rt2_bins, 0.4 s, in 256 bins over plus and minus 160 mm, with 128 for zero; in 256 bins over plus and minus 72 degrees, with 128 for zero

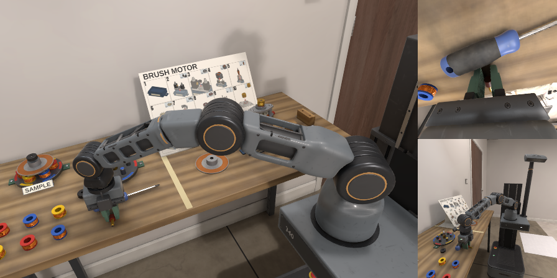R 602 -293 13, -1 1 -100, -100 8 1, 15. Base. Camera 524 360 634, -27 -79 -56, -93 36 -6

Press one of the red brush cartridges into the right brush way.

0 128 138 153 128 128 128 254 128 128 128
